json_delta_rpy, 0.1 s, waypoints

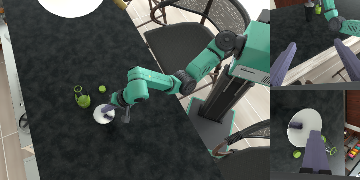R 527 -584 1200, 21 -59 -78, 26 -73 63, 0. L 371 34 1383, 14 -89 -43, -96 -23 17, 80. Camera 821 -312 2070, -44 -19 -88, -37 93 -2

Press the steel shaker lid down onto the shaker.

{"right": {"position": {"x": 1.5, "y": -4.4, "z": -3.8}, "rotation": {"roll": 1.7, "pitch": 0.8, "yaw": 0.0}}, "left": {"position": {"x": -0.2, "y": 0.4, "z": 0.0}, "rotation": {"roll": 0.0, "pitch": 0.0, "yaw": -0.1}}}
